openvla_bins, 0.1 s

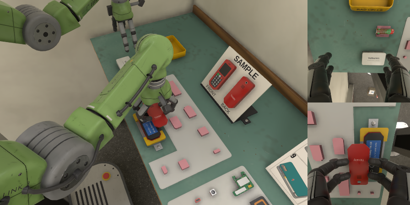R 6 35 697, 2 61 79, -90 35 -25, 40, tips 18 -28 131, 18 28 130, -18 28 131, -18 -27 131. L -115 -262 843, 1 62 78, 41 71 -57, 126, tips 18 74 147, 18 -74 147, -18 -74 147, -18 74 147. Base. Camera 605, -1 -62 -79

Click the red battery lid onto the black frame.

124 135 125 128 129 129 51 128 128 128 128 128 128 128 128 128 128 128 128 128 128 128 128 128 128 255 128 128 128 128 128 128 128 128 128 128 128 128 128 128 128
